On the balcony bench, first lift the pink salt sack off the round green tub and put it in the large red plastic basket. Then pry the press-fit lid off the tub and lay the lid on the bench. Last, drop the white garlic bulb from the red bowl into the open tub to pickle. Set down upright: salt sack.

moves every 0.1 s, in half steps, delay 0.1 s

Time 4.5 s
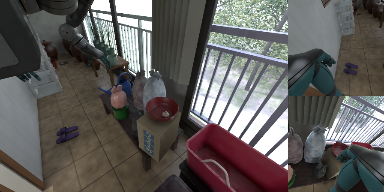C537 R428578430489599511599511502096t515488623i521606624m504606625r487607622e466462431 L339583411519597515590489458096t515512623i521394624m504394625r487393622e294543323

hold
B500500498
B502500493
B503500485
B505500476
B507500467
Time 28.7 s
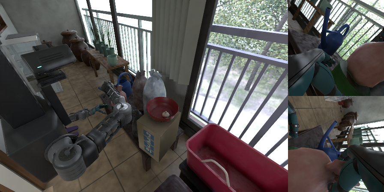C537 R428672499552574541438500579041t515518624i521578626m504569626r488568622e464628383 L396715486596528505506500400096t515512623i521394624m504394625r487393622e283680406

Rt502525494i500486497m500494497r500501500
Rt502520496i500488498
Rt503517496i500489498m500492497
Rt503517496i500489498
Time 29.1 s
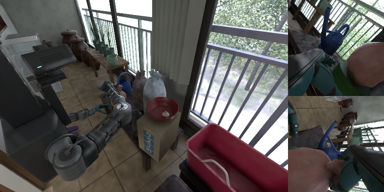C537 R429672499553574541438500579032t514524623i521575625m504569625r488568622e464628383 L396715486596528505506500400096t515512623i521394624m504394625r487393622e283680406

Rt503520495i500486498m500488497r500498500
Rt502520495i500487498m500488496
Ri500489498
hold
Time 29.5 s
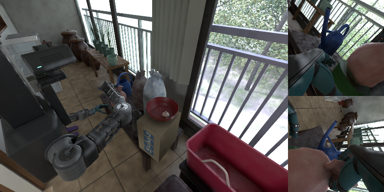C537 R429672499552574541438500578031t515524624i521572625m504568626r488566622e464628383 L396715486596528505506500400096t515512623i521394624m504394625r487393622e283680406

Rt502524493i500490497
Rt502527492i500488497m500489496
R497488501t503532489i500486496m500487495
R497468501
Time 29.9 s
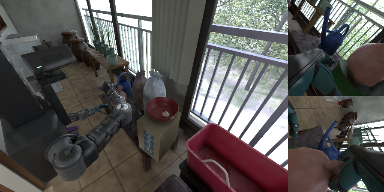C537 R429672499552574541438500579030t515524624i520571625m504568626r488566622e465628383 L396715486596528505506500400096t515512623i521394624m504394625r487393622e283680406

R497448501
R498434504t497527489i500488497m501485493
R500440504t493524491i499486497
R498456504
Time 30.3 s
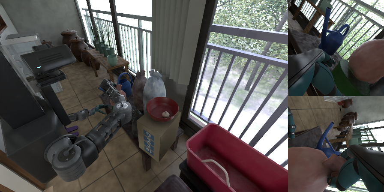C537 R428665498552575541438500578024t522529623i521569624m503567626r488566622e465625383 L396715486596528505506500400096t515512623i521394624m504394625r487393622e283680406

R497478501
Rt492524490
hold
hold
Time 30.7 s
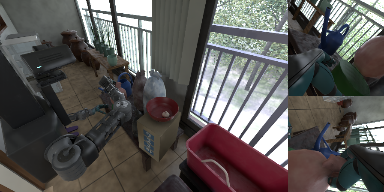C537 R428661498552575541438500579023t520529624i521568625m504566625r488566622e465623383 L396715486596528505506500400096t515512623i521394624m504394625r487393622e283680406

hold
R501490503501502498500
R502490505t493524490i500489496
hold
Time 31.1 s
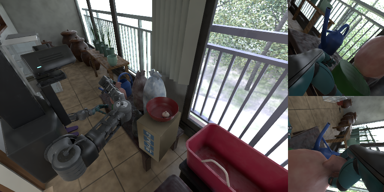C537 R428661499553574541438500579022t519529623i521568625m504566625r488566622e465623383 L396715486596528505506500400096t515512623i521394624m504394625r487393622e283680406

hold
hold
R499464502
R500434500t493523491i499490498m501487495e501464498
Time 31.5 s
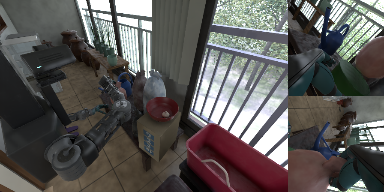C537 R429661499553574541439500579022t518530623i522567624m504566625r488566622e464623383 L396715486596528505506500400096t515512623i521394624m504394625r487393622e283680406

R502408496t501529488i498483496m501487497r500495500e506446496
R509406489e513430488
R521404474e525434480
R529404460500502500500i499482494m500487495e537452472
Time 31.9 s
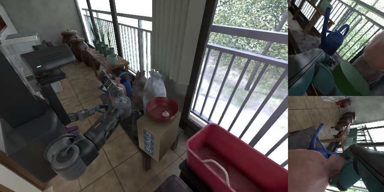C537 R429647498553574541439500579020t520531623i522568625m504564626r488563622e466614383 L396715486596528505506500400096t515512623i521394624m504394625r487393622e283680405

R539408447
R546412435500504500500t494528489i499481494r500499500
R553414429t493527488i498480493m501492496
R552414426498504499500r500495498
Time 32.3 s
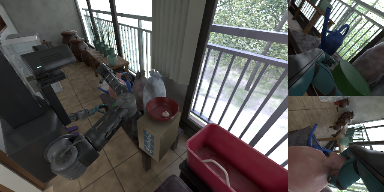C537 R437630488554574541439500580017t523532623i523569625m503560625r488561622e475606376 L396715486596528505505500400096t515512623i521394624m504394625r487393622e283680406

R553414429
R551414428499504502500t493527488e546466441
R553414429e542466440
R553414429500504500500e538468440
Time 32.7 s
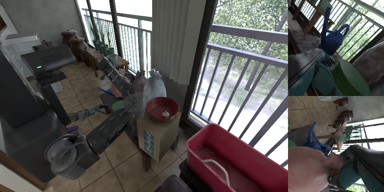C537 R447614473554574539441500581017t522532623i522568625m503560625r487561621e485600364 L396715486596528505505500400096t515512623i521394624m504394625r487393622e283680406

R556420428500506500500t491527488m502492496e537474437
R558424427500506500500e532474438
R565432425499508502500e532480433
R572436424500510500500e530484432
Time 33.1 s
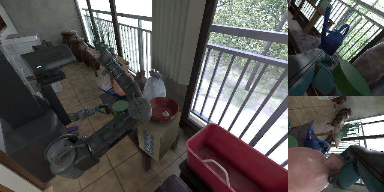C537 R458600458555574538443500582017t522532623i522568625m503560625r487561621e493595352 L396715486596528505505500400096t515512623i521394624m504394625r487393622e283680405

R579448424500512500500t490527488i498481494r501496499e531492430
R581454425500514500500e529498430
R585466425498516499500e526500426
R587472425500518500500e523504427
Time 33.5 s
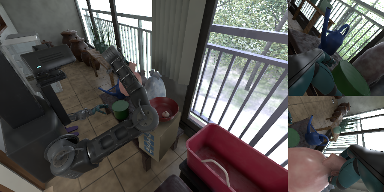C537 R474590443558574534449500586017t521532623i522568625m504561625r488561622e499594338 L396715486596528505505500400096t515512623i521394624m504394625r487393622e283680405

R589480426500518500500e522508427
R591482427499518502500t490527488e519514428
R591482427500518500500e514512430
R590482429500518500500e510512433
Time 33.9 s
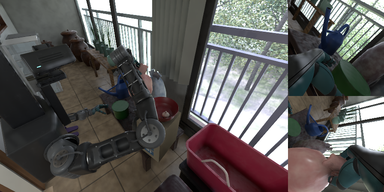C537 R492587428562574527460500592017t520532623i522568625m504561625r488561622e504596324 L396715486596528505506500400096t515512623i521394624m504394625r487393622e283680405

R588484428498520499500e507510436
R590484429499520502500e504510437
R591484427500520500500e501510440
R592484428500522500500t490528488i498482494e499510444
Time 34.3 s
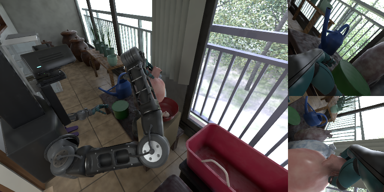C537 R510586413564574519472500596018t520531624i522567625m504561625r488562622e506599310 L396715486596528505505500400096t515512623i521394624m504394625r487393622e283680405

R590488429498522499500e498512452
R592488430500522500500e496510451
R592490430500522500500e495510455
R592488428500524500500e493506458
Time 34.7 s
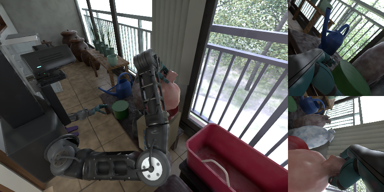C537 R528585398566574509487500599018t519531624i522567625m504561625r488562622e505601299 L396715486596528505506500400096t515512623i521394624m504394625r487393622e283680406

R590490429500524500500
R592492430500524500500t490529487i498483494
R592494430498526499500
R594492430499526497500
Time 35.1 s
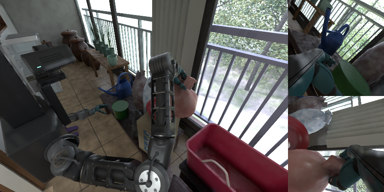C537 R547584383567575498503500600018t518531624i522567625m504561625r488562622e504603292 L396715486596528505505500400096t515512623i521394624m504394625r487393622e283680406

R592492430501526498500
R594492430501524498500
R594492430500526500500e497498492
R594492430500526500500e497494497
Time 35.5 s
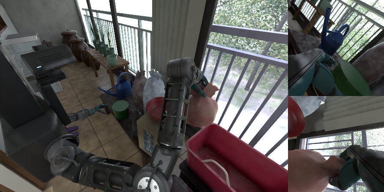C537 R565585368566574486521500598018t518531624i522567625m504561625r488562622e504605288 L396715486596528505506500400096t515512623i521394624m504394625r487393622e283680406

R592492430500526500500e497492501
R594492430499524497500e498494506
R594492430499524497500
R593494432501526498500
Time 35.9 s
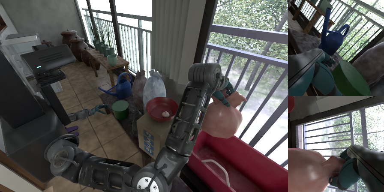C537 R584586353562574475538500593018t518531624i522566625m504561625r488562622e503604288 L396715486596528505506500400096t515512623i521394624m504394625r487393622e283680406

R590508433500524500500
R585526440500522500500
R573556450499518497500
R554580464499514497500
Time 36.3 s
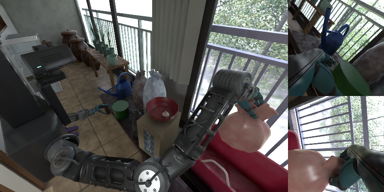C537 R602589338556575465553500585018t518531624i522566625m504561625r488562622e504602292 L396715486596528505506500400096t515512623i521394624m504394625r487393622e283680406

R532600481501508498500
R518608494500504500500e492540458
R506612500e489540454
R503612503e487536458
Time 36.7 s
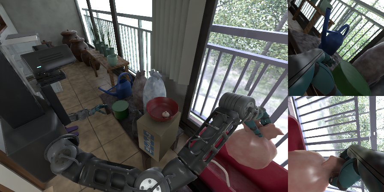C537 R609609332554574460559500581018t518531624i522566625m504561625r488563622e504610286 L395715486596528505506500400096t515512623i521394624m504394625r487393622e283680406

R501610503e489530463
R502610501e488526467
R502606501502500501500e489522474
R502600501e492520482
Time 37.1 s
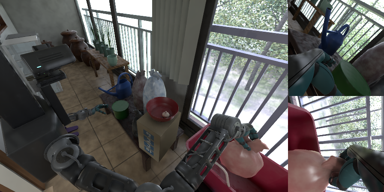C537 R610633333554574460559500581018t518531624i522566625m504561625r488563622e502617279 L395715486596528505506500400096t515512623i521394624m504394625r487393622e283680406

R503586503e494516489
R503572503
R504554502
R502540501
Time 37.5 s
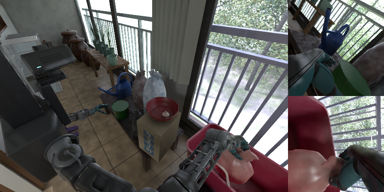C537 R609653333554574460559500581018t518531624i522566625m504561625r488563622e500621276 L395715486596528505506500400096t515512623i521394624m504394625r487393622e283680406

R503518499
hold
hold
hold
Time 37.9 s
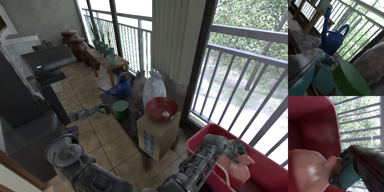C537 R609660332554574460559500581018t518531624i522566625m504561625r488563622e500622276 L395715486596528505506500400096t515512623i521394624m504394625r487393622e283680406

hold
hold
hold
R504490500t490529487m501490495r500495499
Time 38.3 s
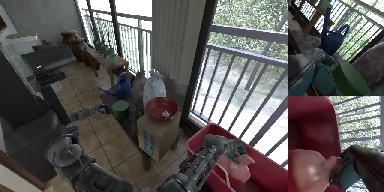C537 R610660332554574460559500581018t518531624i522566625m504561625r488563622e500622276 L395715486596528505506500400096t515512623i521394624m504394625r487393622e283680406

R505488498
hold
hold
hold
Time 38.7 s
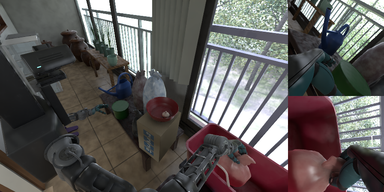C537 R610660332554574460559500581018t517531624i522566625m503561625r487563622e500622276 L395715486596528505506500400096t515512623i521394624m504394625r487393622e283680406

hold
R502494501
R502500501
R502504501
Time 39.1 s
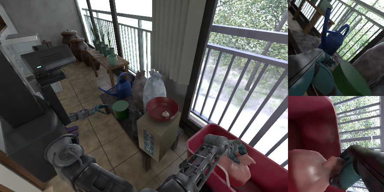C537 R610660332554574460559500581018t517531624i522566625m503561625r487563622e500622276 L395715486596528505506500400096t515512623i521394624m504394625r487393622e283680406

R502504501
R503502503
R504502502
R504502502
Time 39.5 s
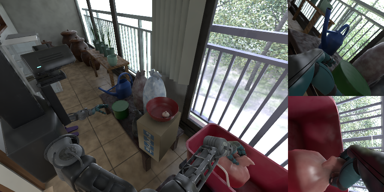C537 R610662332554574460559500581018t517531624i522566625m503561625r487563622e500622276 L395715486596528505506500400096t515512623i521394624m504394625r487393622e283680406

R502502501
R502502501
R502502501
R502504501
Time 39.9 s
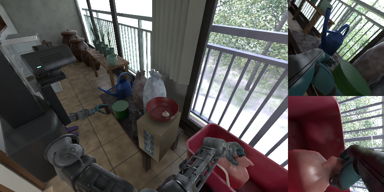C537 R610664332554574460559500581018t517531624i522566625m503561625r487563622e500623276 L395715486596528505506500400096t515512623i521394624m504394625r487393622e283680406

R501508503
R499492502
Rt494529487i500485495r501494498
hold
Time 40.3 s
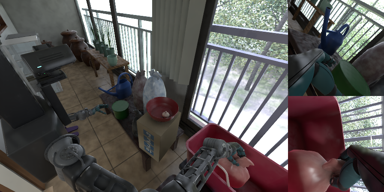C537 R610665332555574461559499581018t514530624i521565624m503561625r487563622e500623276 L396715486596528505506500400096t515512623i521394624m504394625r487393622e283680406

hold
hold
Rt495530487i498486496m501491496
R499492502500500500500
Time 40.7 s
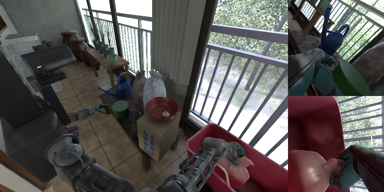C537 R610665332554574461559499581018t515529624i523565624m503561625r488563622e500623276 L396715486596528505506500400096t515512623i521394624m504394625r487393622e283680406

hold
hold
hold
R504500500t498527490i499487496m501491496r500495499
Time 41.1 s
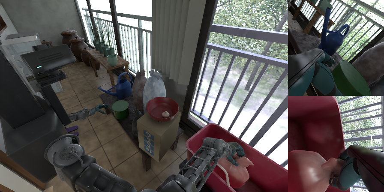C537 R610665332554574461559499581019t516530624i522565625m503561625r488563622e500623275 L396715486596528505506500400096t515512623i521394624m504394625r487393622e283680406

Rt497513496i499494498m501496498r500498499
Rt500499500i500501500m500501500r500501500
R499498502t500498500i500503500m500503500r500503500
Rt499496499i500505500m500505500r500505500
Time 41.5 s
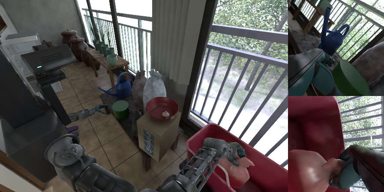C537 R610665332554574461559499581021t516528625i522566625m503561625r488563622e500623276 L396715486596528505506500400096t515512623i521394624m504394625r487393622e283680406

Rt498489499i500513500m500514500r500511499
Rt498476498i499526500m500529499r500523499
Rt499476498i499519500m501523500
Rt499481498i499509500m501514500
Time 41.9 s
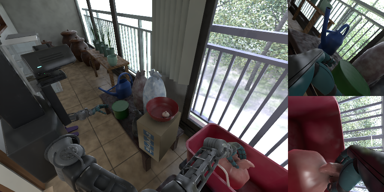C537 R610664332555574461559499581050t515513624i522580625m503576625r488575622e500623276 L396715486596528505506500400096t515512623i521394624m504394625r487393622e283680406

Rt500497500r500506500
Rt500505501
hold
Rt500504501m500499500
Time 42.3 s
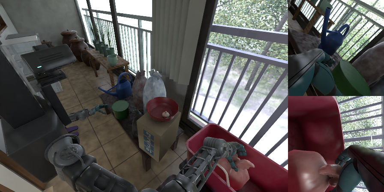C537 R610664332554574461559499581075t515500623i521589625m504590625r488590622e500623276 L396715486596528505506500400096t515512623i521394624m504394625r487393622e283680406

hold
hold
hold
Rt500501500
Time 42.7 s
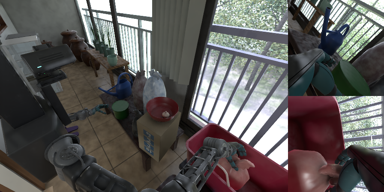C537 R610664332554574461559499581070t515504624i521589625m504589625r488590622e500623276 L396715486596528505506500400096t515512623i521394624m504394625r487393622e283680406

R500480500
R500452500
R501420498
R501400498
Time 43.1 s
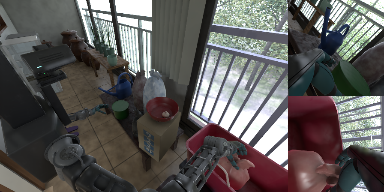C537 R610661332554574461559499581070t515504624i521589625m504589625r488590622e500622276 L396715486596528505506500400096t515512623i521394624m504394625r487393622e283680406

R497386501
R494384504503500499500
R481388509510500497500
R463394515518500494500
